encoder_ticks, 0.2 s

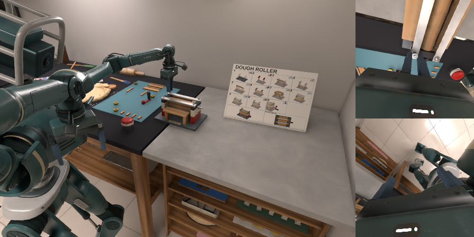R joints 152 40 -105 140 -37 76 -36, 199 -120 1133, 0 -1 -100, -84 -54 1, 110. L joints 93 74 -80 78 -92 103 -25, 449 516 1048, 0 0 -100, -49 -87 0, 15. Torso joints 403. Base. Camera 469 -648 1573, 2 85 -52, 100 -2 0
3783,2502,859,3639,1623,2918,1639,110,3108,2886,1142,2941,1004,3222,1767,15,403,0,0,2048

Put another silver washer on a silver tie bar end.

3783,2502,859,3639,1623,2918,1639,110,3105,2887,1141,2943,1004,3218,1768,11,403,0,0,2048
